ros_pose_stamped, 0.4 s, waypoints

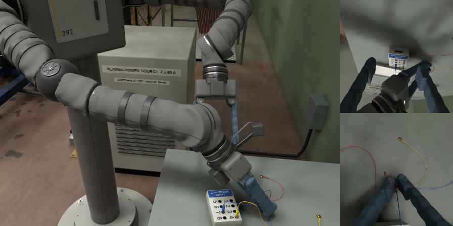R 806 85 27, 55 38 -74, 83 -33 45, 4. L 649 77 103, 50 -40 -76, 63 78 0, 76. Camera 1034 -351 553, -68 51 -53, 60 80 -1
right_pose: {position: {x: 0.8061, y: 0.0853, z: 0.0271}, orientation: {x: 0.733, y: 0.577, z: 0.359, w: 0.024}}
right_gripper: {position: 0.0038}
left_pose: {position: {x: 0.6490, y: 0.0772, z: 0.1028}, orientation: {x: 0.312, y: 0.885, z: -0.114, w: 0.325}}
left_gripper: {position: 0.0761}

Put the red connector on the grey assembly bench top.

right_pose: {position: {x: 0.8054, y: 0.0846, z: 0.0271}, orientation: {x: 0.734, y: 0.577, z: 0.359, w: 0.024}}
right_gripper: {position: 0.0200}
left_pose: {position: {x: 0.6489, y: 0.0771, z: 0.1028}, orientation: {x: 0.312, y: 0.885, z: -0.114, w: 0.325}}
